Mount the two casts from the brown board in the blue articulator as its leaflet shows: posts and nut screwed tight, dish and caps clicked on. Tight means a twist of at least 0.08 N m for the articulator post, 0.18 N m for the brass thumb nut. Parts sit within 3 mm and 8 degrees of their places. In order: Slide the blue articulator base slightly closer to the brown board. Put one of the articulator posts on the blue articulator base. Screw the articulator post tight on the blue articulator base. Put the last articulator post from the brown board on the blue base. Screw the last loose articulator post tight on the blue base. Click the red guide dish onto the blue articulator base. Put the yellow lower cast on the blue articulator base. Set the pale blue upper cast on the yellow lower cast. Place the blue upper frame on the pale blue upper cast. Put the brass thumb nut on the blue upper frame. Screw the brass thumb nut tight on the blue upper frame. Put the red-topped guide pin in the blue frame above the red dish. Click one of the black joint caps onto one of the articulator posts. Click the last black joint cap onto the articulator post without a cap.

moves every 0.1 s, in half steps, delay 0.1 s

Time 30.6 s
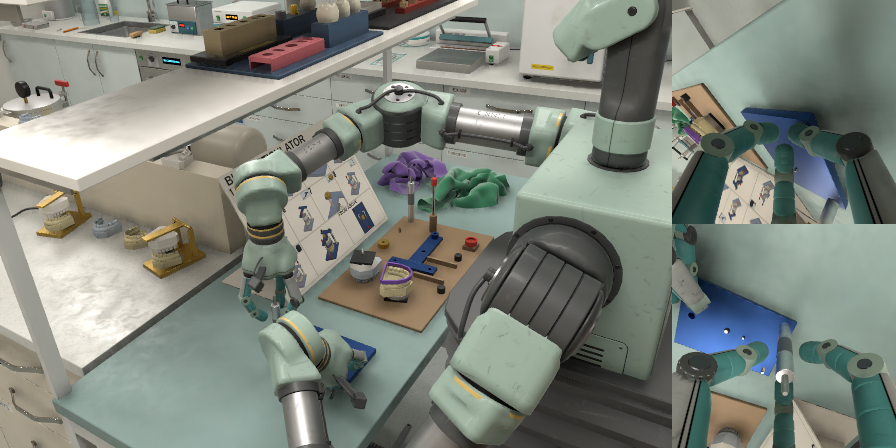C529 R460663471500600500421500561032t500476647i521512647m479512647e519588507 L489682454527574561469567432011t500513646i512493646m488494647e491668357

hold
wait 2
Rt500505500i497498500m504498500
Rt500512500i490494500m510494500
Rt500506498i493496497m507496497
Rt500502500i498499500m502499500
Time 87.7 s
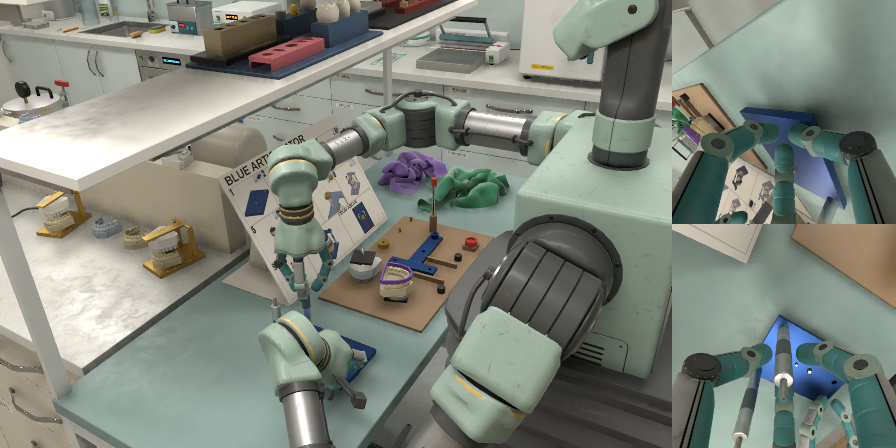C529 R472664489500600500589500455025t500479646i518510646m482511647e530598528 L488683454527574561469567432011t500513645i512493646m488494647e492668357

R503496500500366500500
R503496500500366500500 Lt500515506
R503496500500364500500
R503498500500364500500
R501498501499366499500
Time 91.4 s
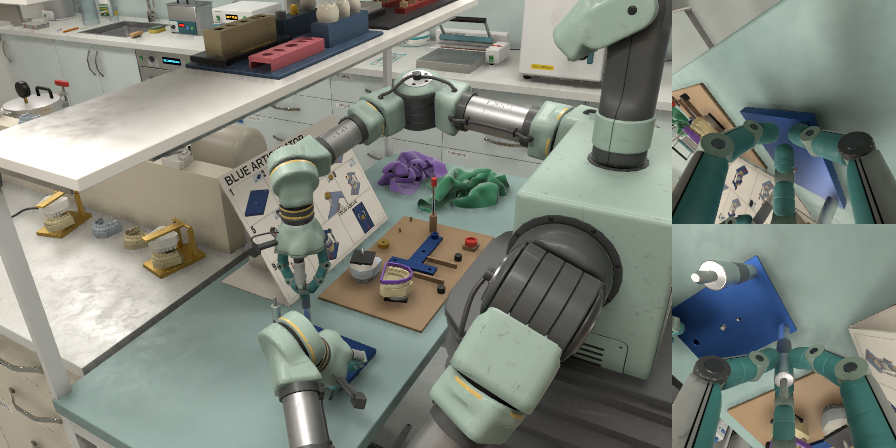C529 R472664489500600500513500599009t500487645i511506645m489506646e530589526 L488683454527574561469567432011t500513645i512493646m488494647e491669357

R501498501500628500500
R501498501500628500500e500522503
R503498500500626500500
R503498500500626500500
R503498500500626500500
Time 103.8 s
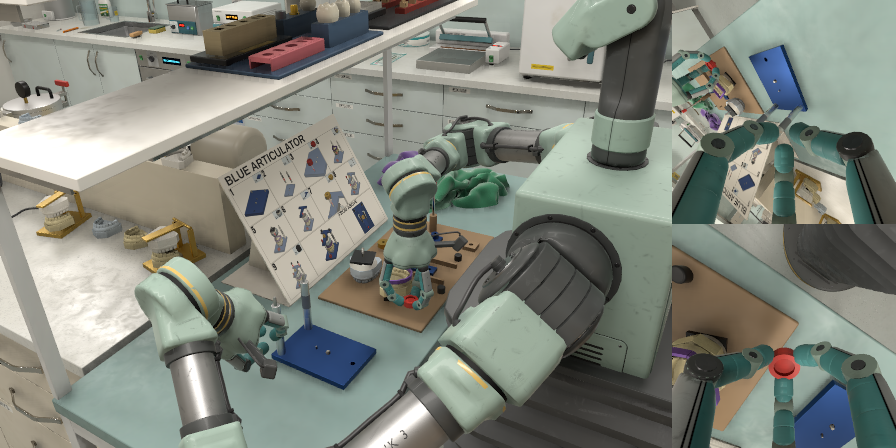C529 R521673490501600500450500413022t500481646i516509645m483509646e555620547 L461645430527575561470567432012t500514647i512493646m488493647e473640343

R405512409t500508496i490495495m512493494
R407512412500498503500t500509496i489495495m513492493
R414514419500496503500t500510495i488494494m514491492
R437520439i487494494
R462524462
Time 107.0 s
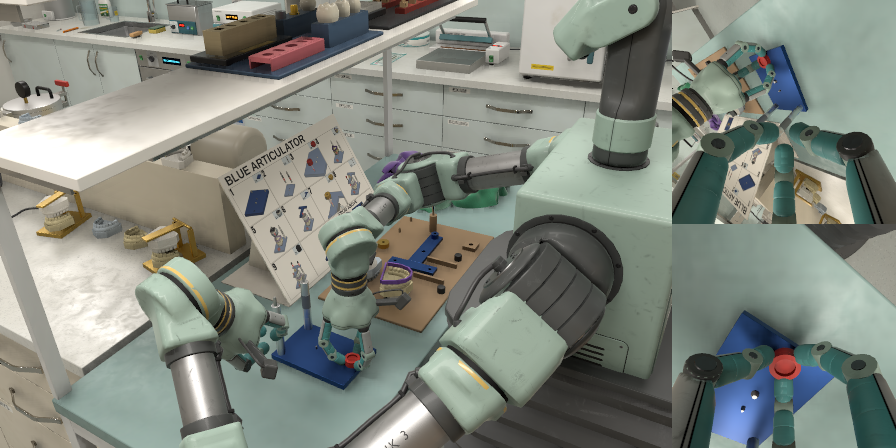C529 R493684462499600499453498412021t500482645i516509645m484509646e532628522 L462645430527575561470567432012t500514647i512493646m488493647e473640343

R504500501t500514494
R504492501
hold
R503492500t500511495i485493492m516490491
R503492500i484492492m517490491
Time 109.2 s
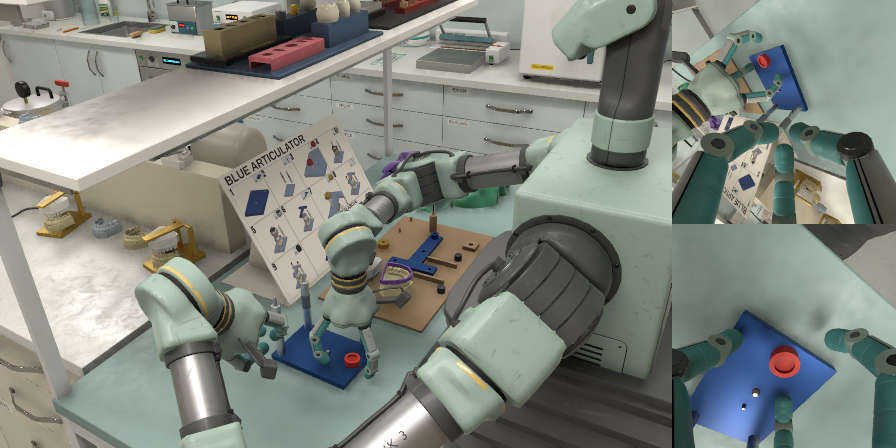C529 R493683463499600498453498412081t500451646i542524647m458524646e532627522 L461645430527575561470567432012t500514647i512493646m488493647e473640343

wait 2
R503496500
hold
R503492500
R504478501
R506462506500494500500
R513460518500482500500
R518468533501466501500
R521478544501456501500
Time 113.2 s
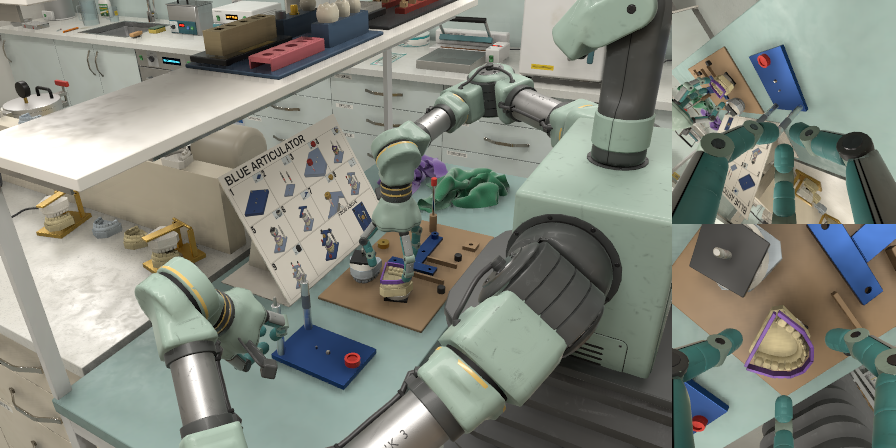C529 R517669515500600500597500477081t500451646i542524647m458524646e571596558 L461645430527575561470567432012t500514647i512493646m488493647e473640343

R503548500
R503552500
R503546500
R503534500500498500500
hold
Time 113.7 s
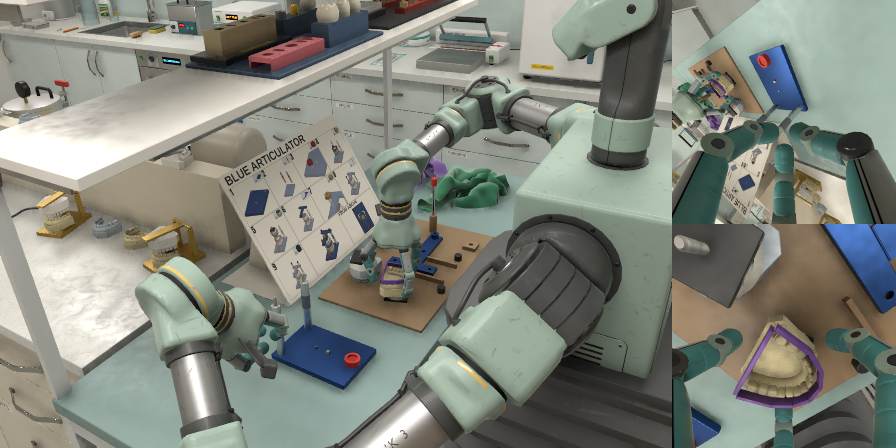C529 R517679515500600500597500477081t500451646i542524647m458524646e570602558 L461645430527575561470567432012t500514647i512493646m488493647e473640343

R503506500
hold
hold
hold
Rt500504500i496498500m504498500
Rt500512500i490494500m511494500
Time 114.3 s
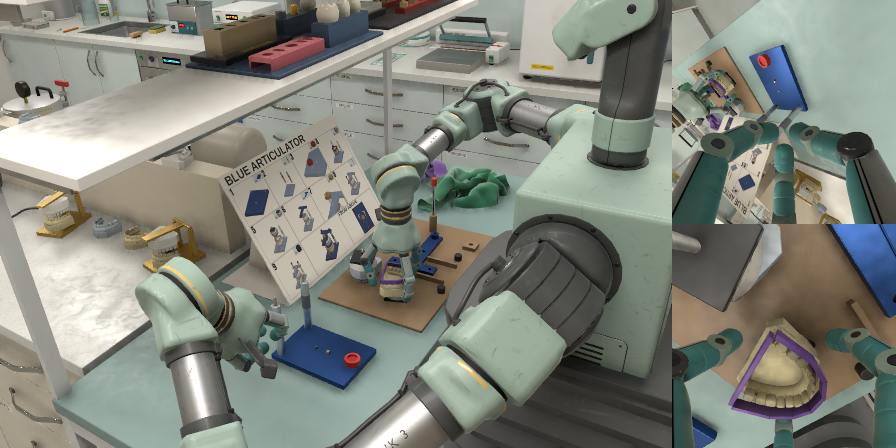C529 R517681515500600500597500478081t500451646i542524647m458524646e569604558 L462645430527575561470567432012t500514647i512493646m488493647e473640343

Rt500512500i490494500
Rt500507499i490494499m509495499
Rt500502500i498499500m502499500
Rt500506498i493496498m507496498
Rt500514497i485491495m516491495
Rt500519494i478487491m523487491
R501494499t500517495i480489492m521488492
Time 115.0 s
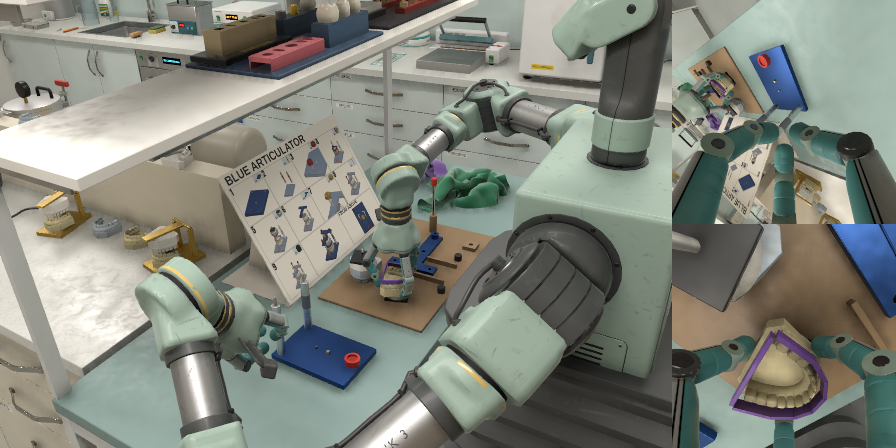C529 R517681515500600500597500478056t500464646i531517646m469518646e569604558 L461645430527575561470567432012t500514647i512493646m488493647e473640343

R501480496500502500500t500513496i483491494m517490494
R499466490t500510497i487493496m513491496
R486460466500506500500t500508498i489494497m511493497
R472464440500512500500t500507498i490495497m510494497
R458468412500516500500i491496498m509494498
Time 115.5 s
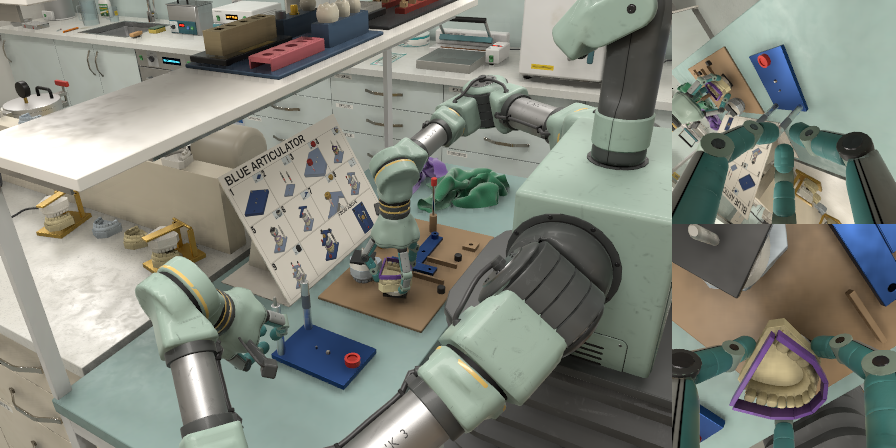C529 R515676511500600500597500476055t500464646i530517646m469518646e568601557 L462644430527575561469567432012t500514647i512493646m488493647e473640343

R451470402500518500500i492496498m509495498
R448470394500520500500
R448470394500520500500
R444474395500520500500
R440480402500520500500
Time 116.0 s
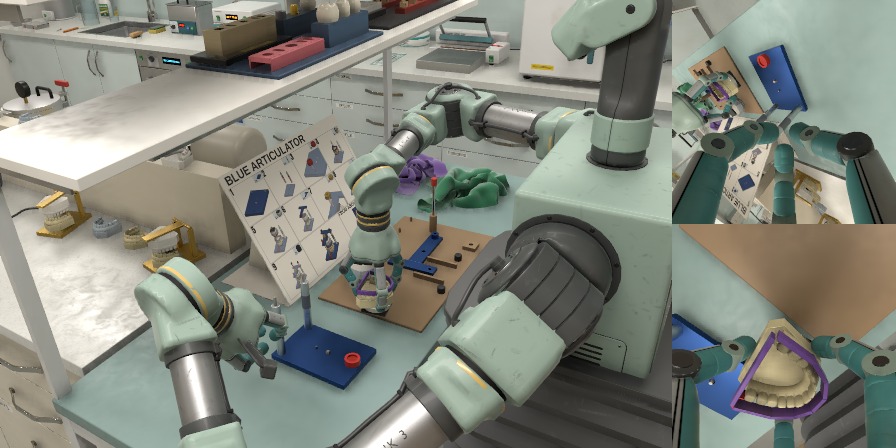C529 R504670489501600500592499462056t500464646i530518646m468518646e548601546 L461645430527575561470567432012t500514647i512493646m488493647e473640343

R429494410499522501500
R419508426499522501500t500506499
R411518450499520501500
R413524474500516500500
R434528492500512503500
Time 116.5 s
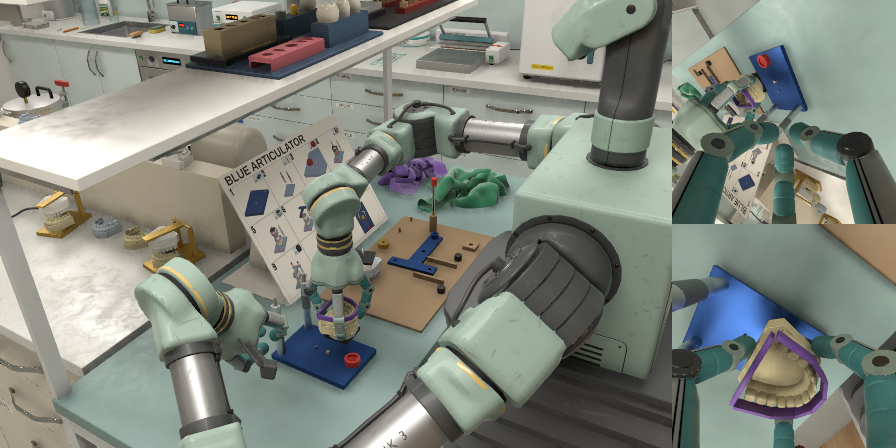C529 R488671473501600500586499449056t500464646i531518646m468518646e531603528 L461645430527575561470567432012t500514647i512493646m488493647e473640343

R460528500500508503500i493496498m508495498
R486518503t500505499i494497498m508496498
Rm507496498
hold
hold
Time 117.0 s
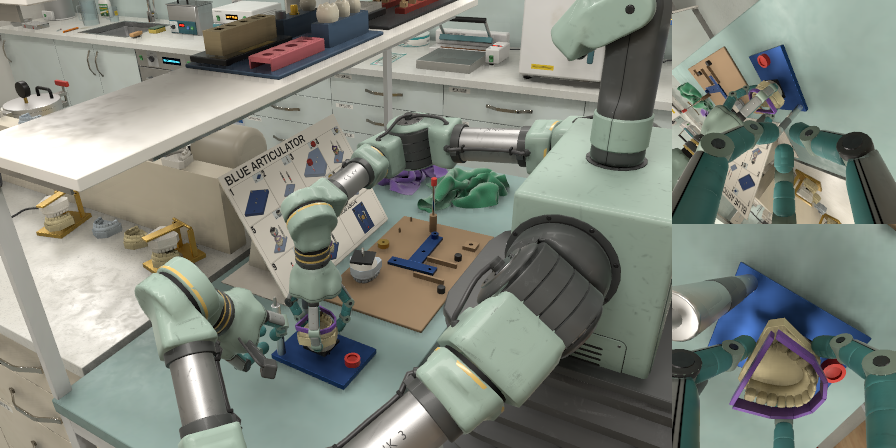C529 R479676472501600500582499443056t500464646i531518646m468518646e527607522 L461645430527575561470567432012t500514647i512493646m488493647e473640343

hold
R503500500500498500500
R503504500
R504508501
R504508501
R504510501
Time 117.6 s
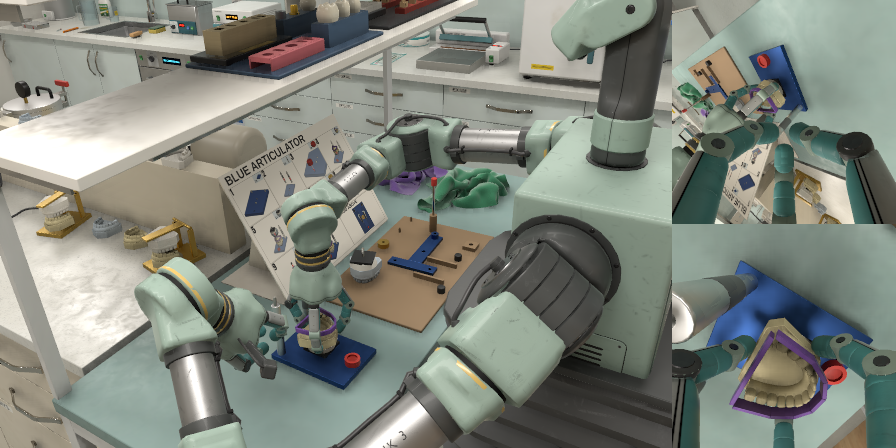C529 R479677472501600500583499444056t500464646i531518646m468518646e527608522 L461645430527575561470567432012t500514647i512493646m488493647e473640343

R503510500
R503508500
hold
hold
Rt500504499i494497499m506496499
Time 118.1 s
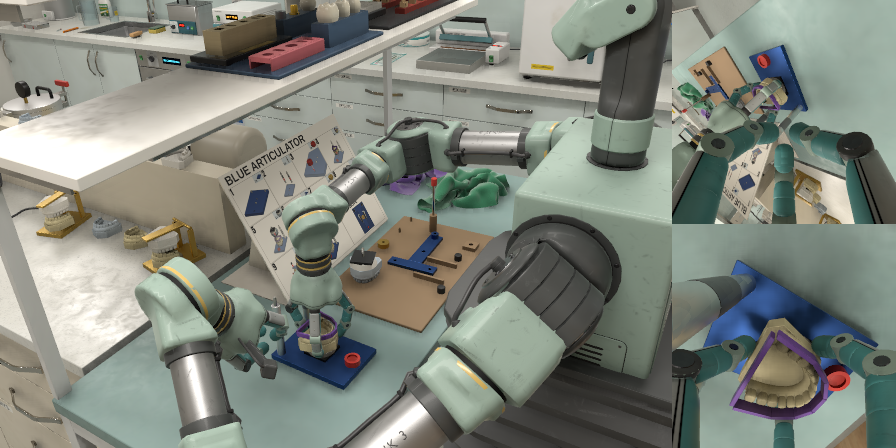C529 R479679472500600500583500444056t500464646i531518646m468518646e527609522 L461645430527575561470567432012t500514647i512493646m488493647e473640343

Rt500502500i498499500m502499500
Rt500499500i501500500m499500500
Rt500498500i502501500m498501500
Rt500496500i503502500m497502500
Rt500496500i504502500m497502500
Rt500490500i509505500m492505500
Ri508505500
hold
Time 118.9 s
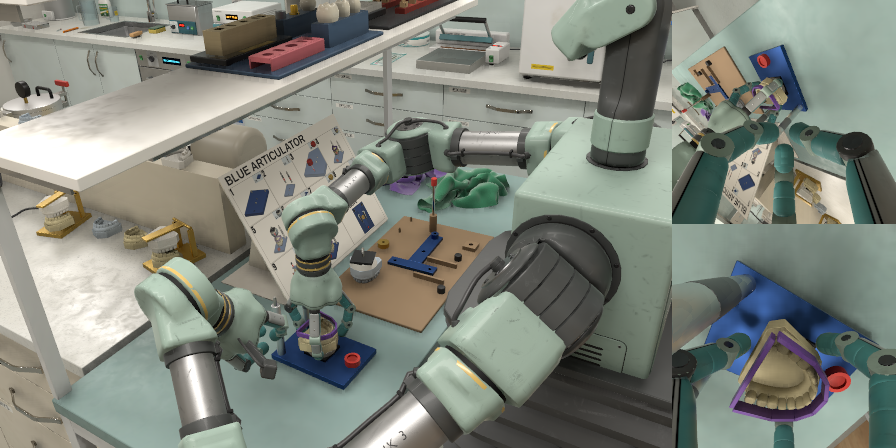C529 R479680472501600500583499444069t500457647i536521646m463521647e527609522 L461645430527575561470567432012t500514647i512493646m488493647e473640343

hold
R503494500t500499500
R503476500
R506456500
R513436502500496500500
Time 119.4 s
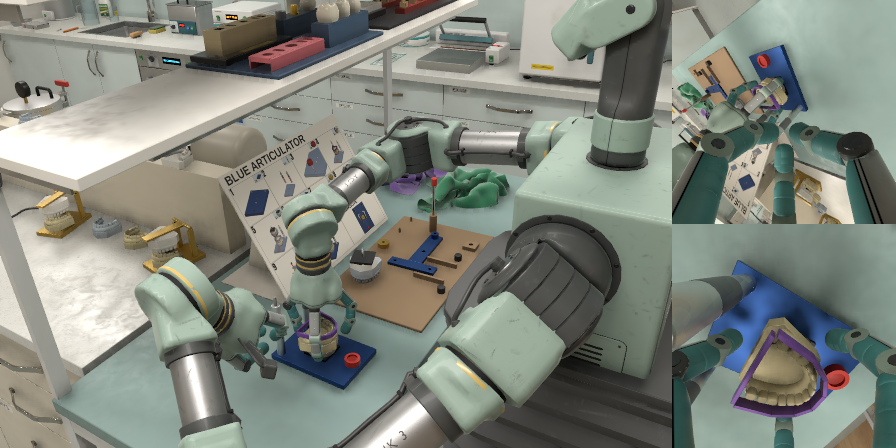C529 R479679472501600500583499444081t500451646i542524646m458524646e527609522 L461645430527575561470567432012t500514647i512493646m488493647e473640343

R527430502500492500500
R558436507500480500500
R586452519500468500500m499500500
R593470552500458500500
R580484584500456500500
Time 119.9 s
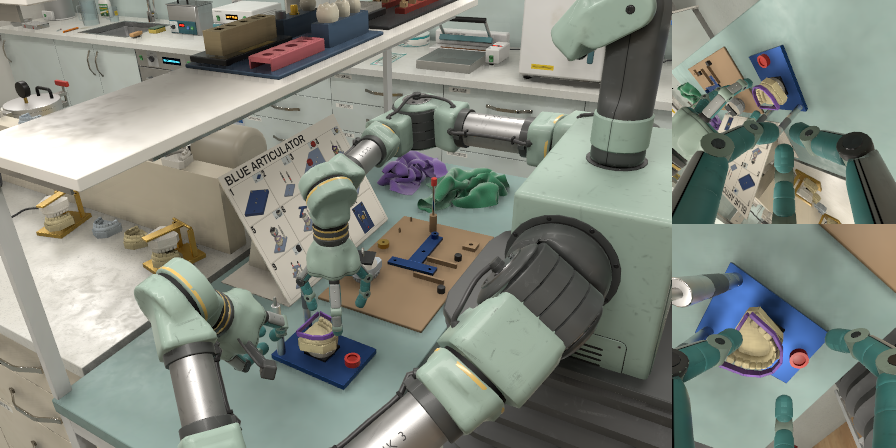C529 R487666473500600500588500453081t500451646i542524646m458524646e530599528 L461645430527575561470567432012t500514647i512493646m488493647e473640343

R560492612499456499500
R544496625499456499500
R533498630499456499500
R527498633500456500500
R517496634500456500500
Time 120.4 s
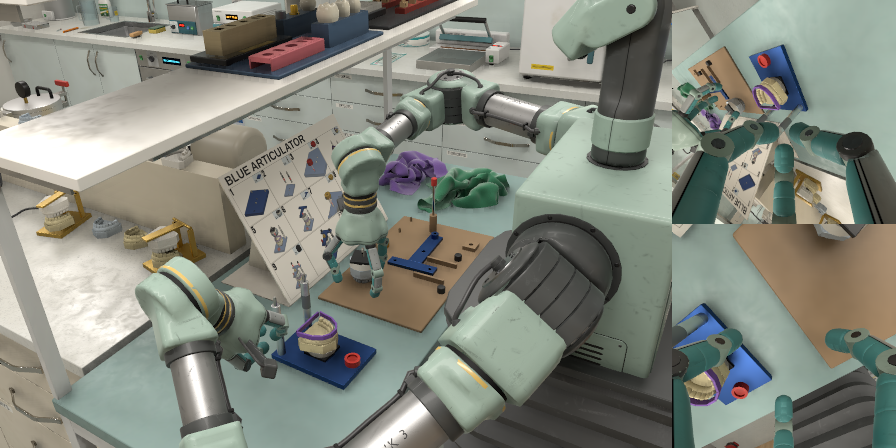C529 R500664499500600499599500489081t500451646i542524646m458524646e548594546 L461645430527575561470567432012t500514647i512493646m488493647e473640343

R510494633501456501500
R500492632503458500500
R496494622503462500500
R495504592500470500500
R498516558500480500500
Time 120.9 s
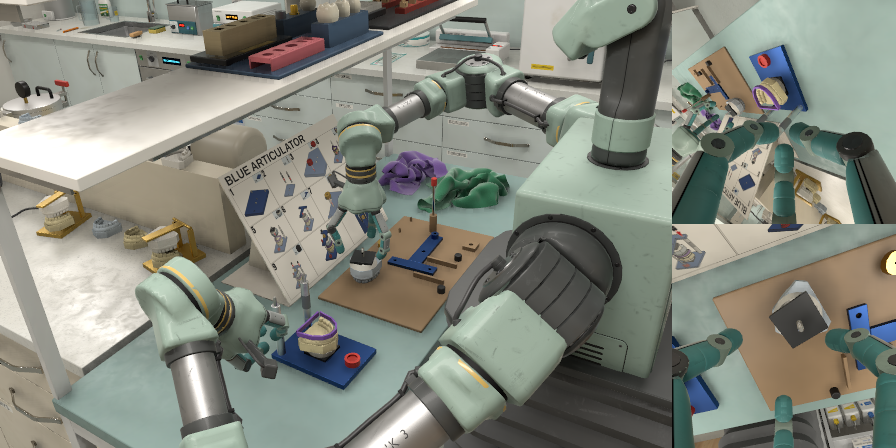C529 R501663528500600500598500520081t500451646i542524646m458524646e563590555 L462645430527575561470567432012t500514647i512493646m488493647e473640343

R500516525
R501508510
hold
hold
hold
R503510500
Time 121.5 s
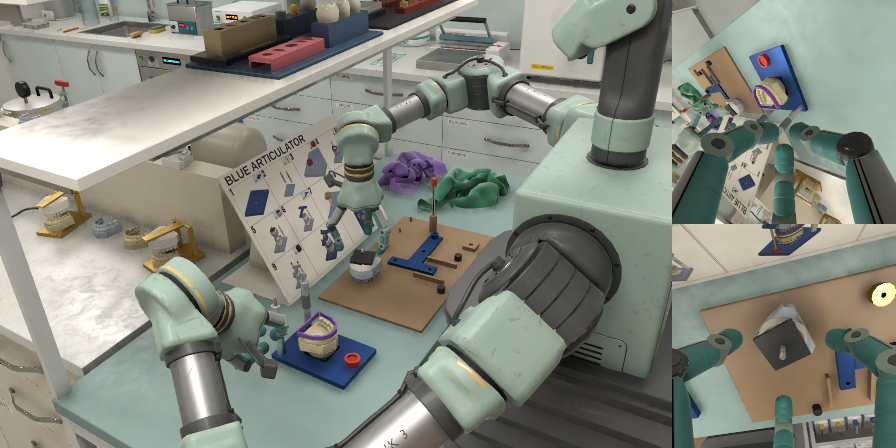C529 R500666533500600500596500526081t500451646i542524646m458524646e565591556 L461645430527575561470567432012t500514647i512493646m488493647e473640343

R503524500
R503542500
R501550499
R501552499
R503546500
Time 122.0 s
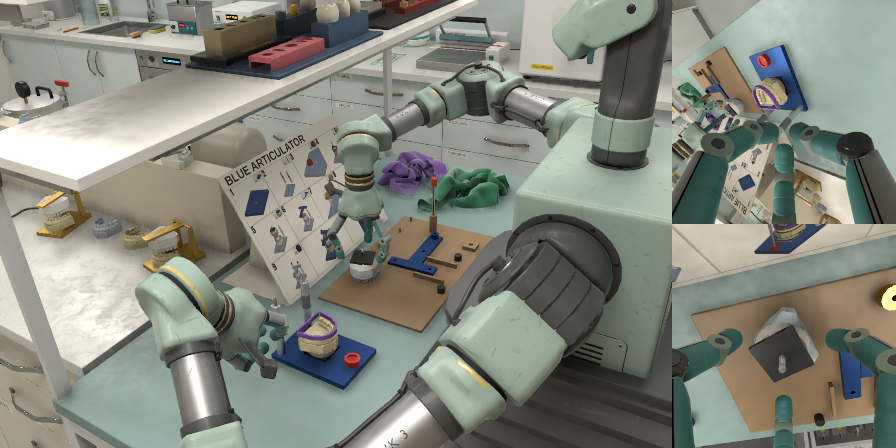C529 R500672533500600500596500526081t500451646i542524646m458524646e564595556 L462645430527575561470567432012t500514647i512493646m488493647e473640343

R503536500
R504526499
R501514499
hold
R503500500
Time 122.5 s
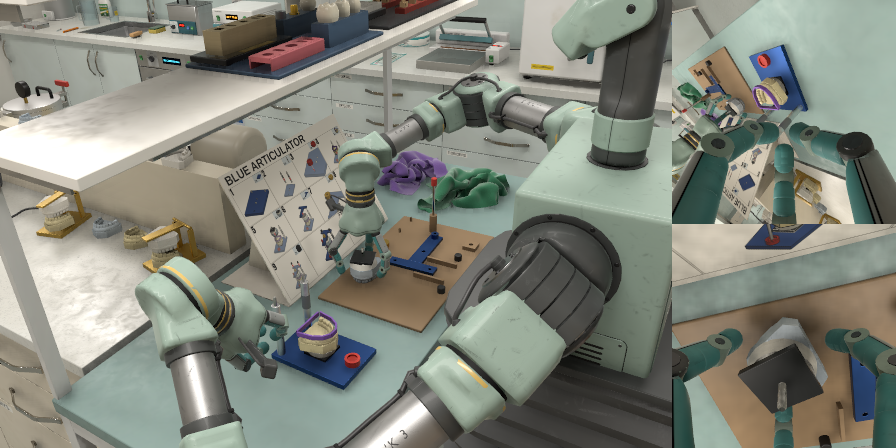C529 R500680533500600500597500526081t500451646i542524646m458524646e564600555 L462645430527575561470567432012t500514647i512493646m488493647e473640343

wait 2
Rt500508500i493496500m507496500
Rt500512500i489494500m511494500
Rt500505500i497498500m503498500
Rt500508498i489494498m511494498
Rt500503500i497498500m503499500
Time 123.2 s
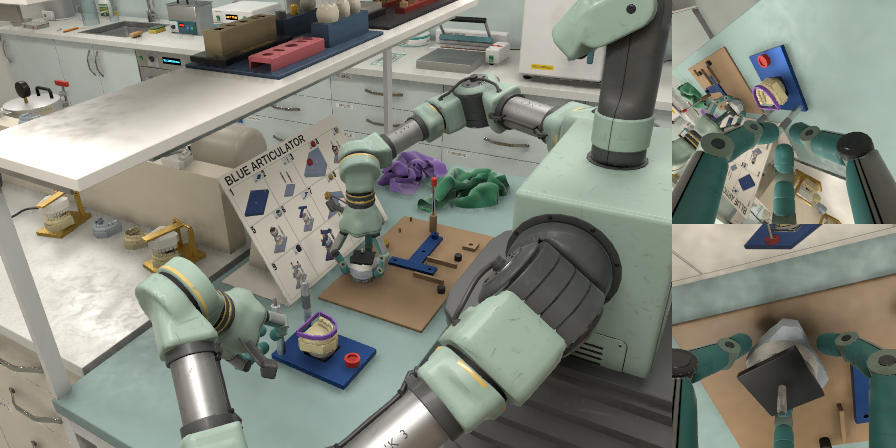C529 R500681533500600500597500526064t500460647i535520646m465520647e564600555 L462645430527575561470567432012t500514647i512493646m488493647e473640343

Rt500508499i491495498m510495498
Rt500517495i480489493m521488492
Rt500521492i475486489m526485488
R503488497t500517494i480488492m521487491
R501472496t500513496i484491494m517489494
R499458479501490501500t500511497i486492495m514490495
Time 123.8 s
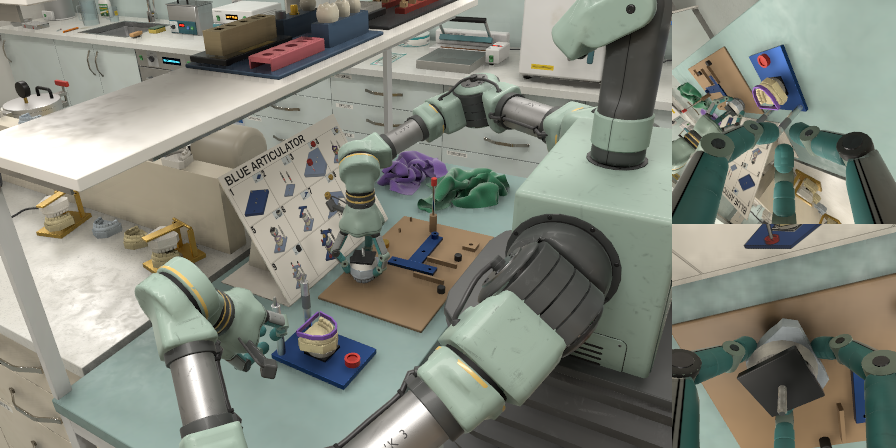C529 R500681533500600500597500526054t500465646i530517645m470518646e564600555 L461645430527575561470567432012t500514647i512493646m488493647e473640343

R493454456501476501500t500510498i488493496m513491496
R489456432500464500500t500509498i489494497m512492496
R486458421500458500500
R485460419500456500500t500509498i490495498m511493497
R485460419500456500500t500508498i491495498m510493497
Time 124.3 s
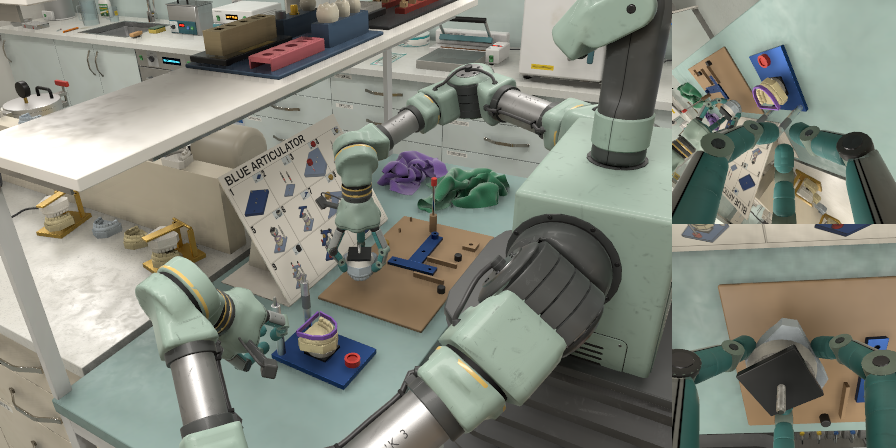C529 R498671521500600501589500546055t500464646i530517646m469518646e559594553 L462645430527575561470567432012t500514647i512493646m488493647e473640343

R485460419500456500500i491496497
R486460421499458499500t500507498i492496497m509494497
R486462421500456500500i492496498m508494498
R486462421500456500500i493496498
R485464419500456500500t500508498i492496498m509494497
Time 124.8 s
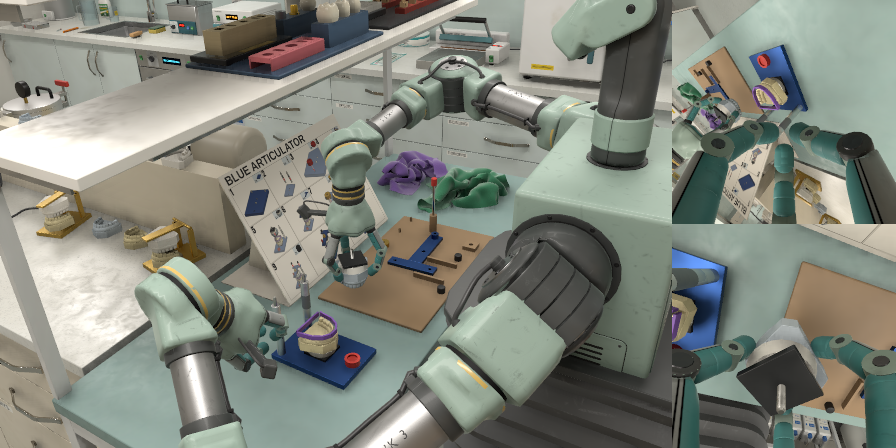C529 R495664505500600501571499570055t500464646i530517646m469518646e549588546 L461645430527575561470567432012t500514647i512493646m488493647e473640343

R482462419499458501500
R481466421499458501500
R479468422499458501500
R477476425500456500500
R471484428500456500500
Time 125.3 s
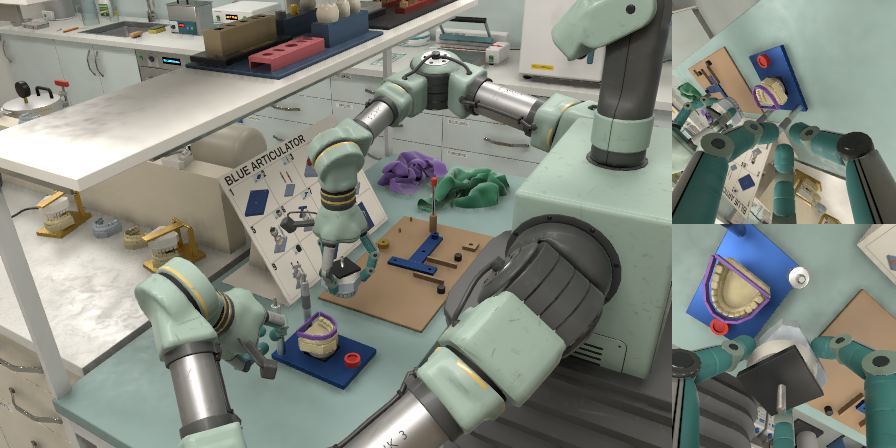C529 R489657486499600501541500591055t500464646i530518646m469518646e539582536 L461645430527575561470567432012t500514647i512493646m488493647e473640343

R462500436500456500500
R454518445500458500500
R456532459500464500500
R469538474500474500500
R485530487499486501500
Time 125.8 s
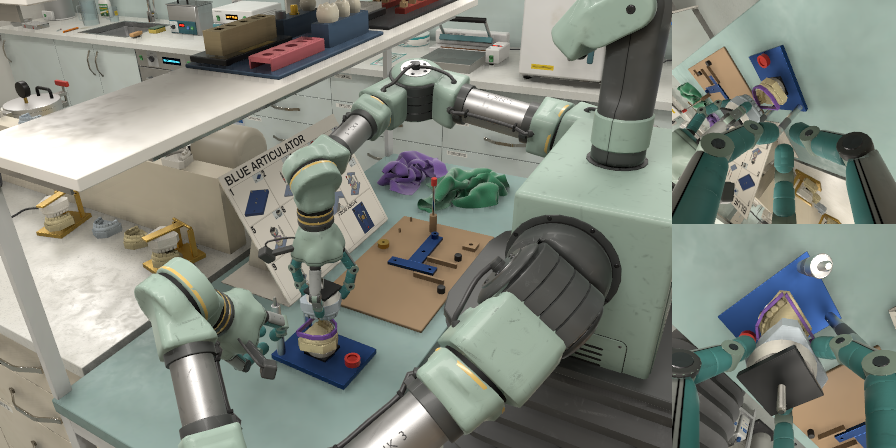C529 R480660473500600501510499599055t500464646i530518646m469518646e528583523 L461645430527575561470567432012t500514647i512493646m488493647e473640343

hold
hold
hold
R503496500
hold
R501500501
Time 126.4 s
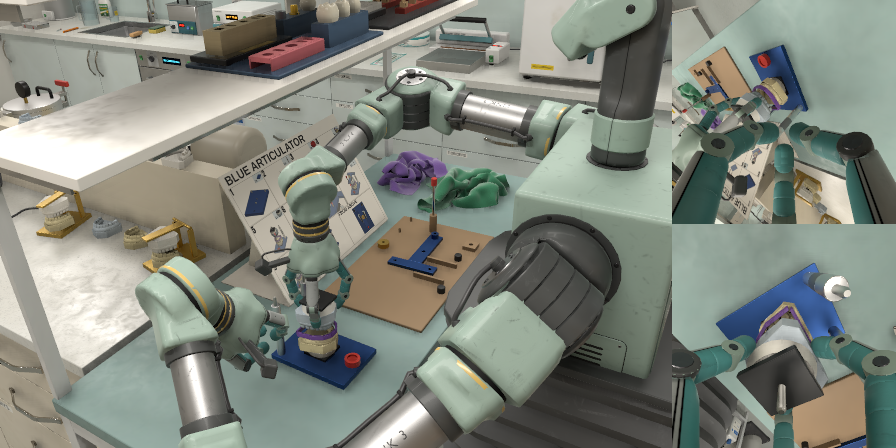C529 R479663472500600500506500600055t500464646i530518646m469518646e526586521 L462645430527575561469567432012t500514647i512493646m488493647e473640343

R503502503
R503504503
R504504501
R504506501
R504508499
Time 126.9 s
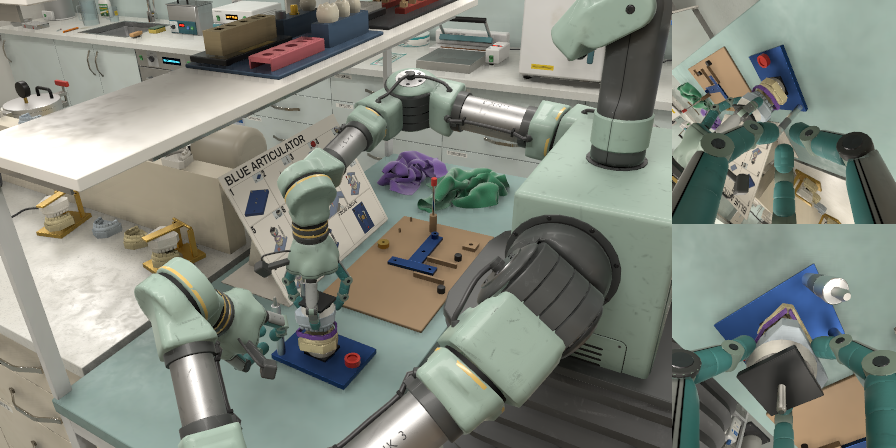C529 R478664472500600500506500600055t500464646i530518646m469518646e526587521 L461645430527575561470567432012t500514647i512493646m488493647e473640343

R503508500
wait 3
R504500501t500504499i496497499m505496499
Rt500501500i499500500m500500501
Rt500498500i501501500m499501500
Rt500497500i502502500m498501500
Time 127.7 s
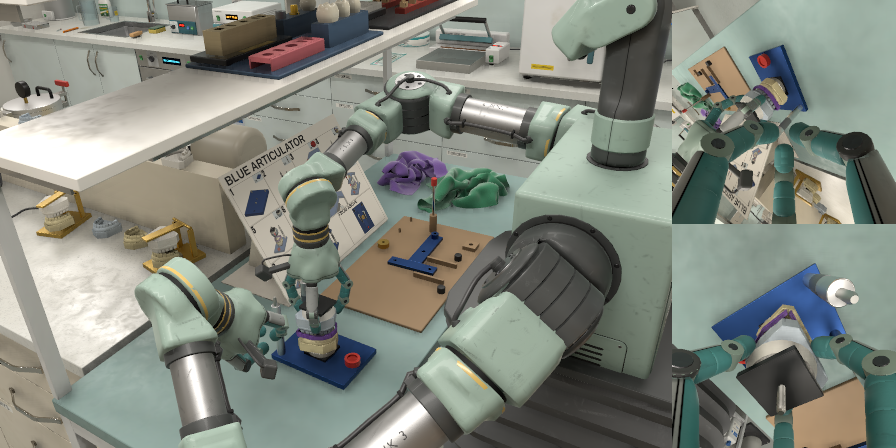C529 R478666472500600500506500600057t500463646i531518646m468518647e526588521 L461645430527575561470567432012t500514647i512493646m488493647e473640343

Rt500496500i503502500m497502500
Rt500493500i508504500m493504500
Rt500493500i508504500
Rm495503500
hold
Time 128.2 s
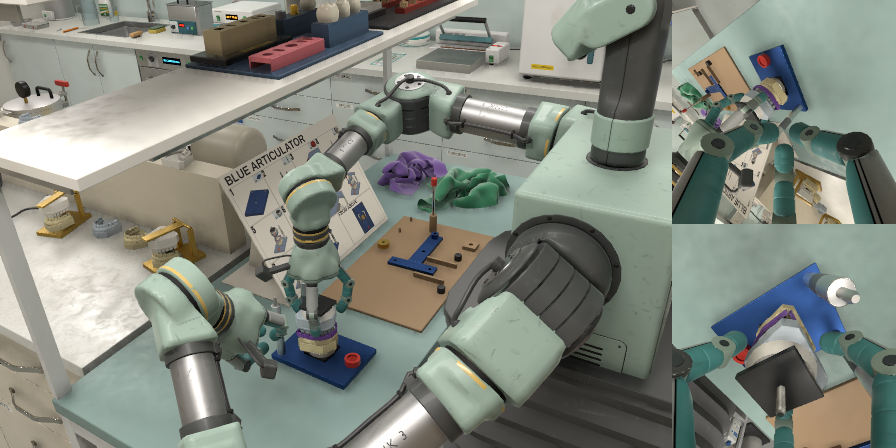C529 R478666472500600500506500600074t500455646i538522646m461522646e526588521 L461645430527575561470567432012t500514647i512493646m488493647e473640343

hold
R503486500
R503468500
R503446500
R503432500
R503430500
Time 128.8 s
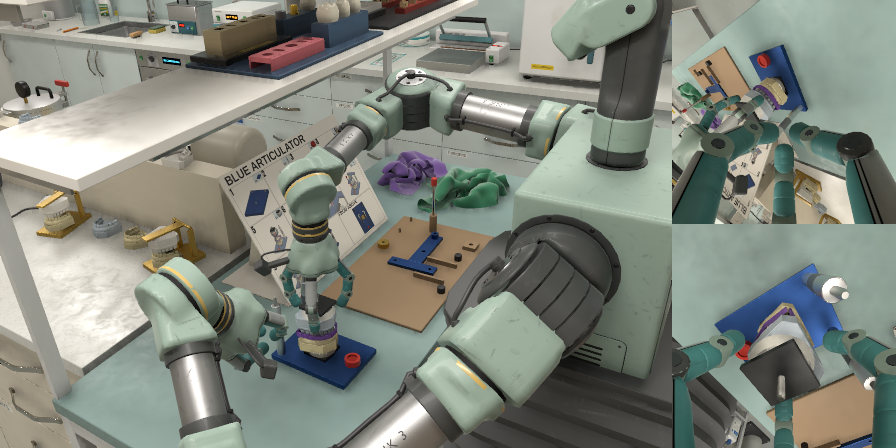C529 R478663472500600500506500600077t500454646i540523646m460523646e526585521 L461645430527575561470567432012t500514647i512493646m488493647e473640343

R504436501
R504454501
R504472501
R503488500
R503496500
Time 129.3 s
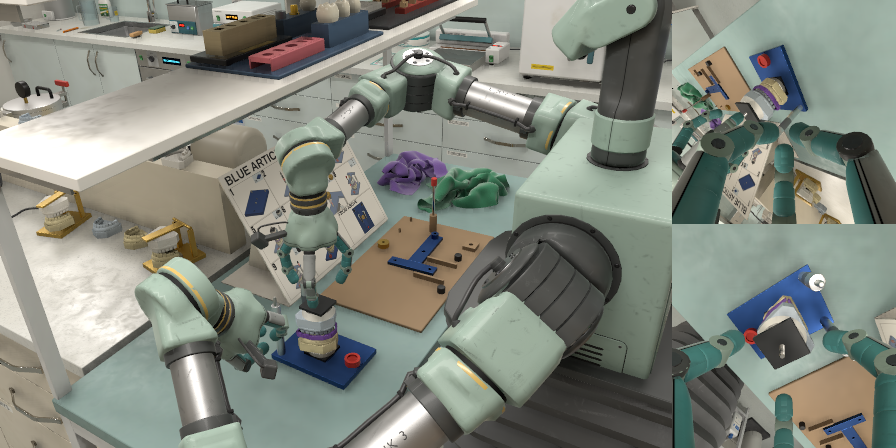C529 R478650472500600500506500600077t500454646i540523646m460523646e528577521 L461645430527575561470567432012t500514647i512493646m488493647e473640343

hold
hold
hold
R518500516500504500500t500504500i497498500m504498500
R535502533500506500500t500512500i490494500m510494500
R556508563500512500500m510494500
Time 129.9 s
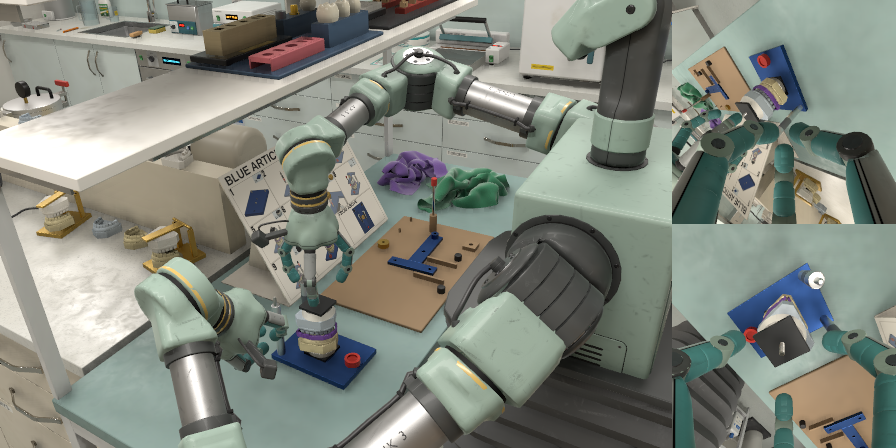C529 R480650473500600500508500600073t500456646i538522646m461522646e528577521 L461645430527575561470567432012t500514647i512493646m488493647e473640343

R570514583500516500500t500501500i499499500m501499500
R577522601500520500500t500508498i490494498m511494497
R576526608500520500500t500503500i498499500m503498500
R573530611500520500500t500504501i497498501m503498501
R571530609500520500500t500507499i491495498m509495498
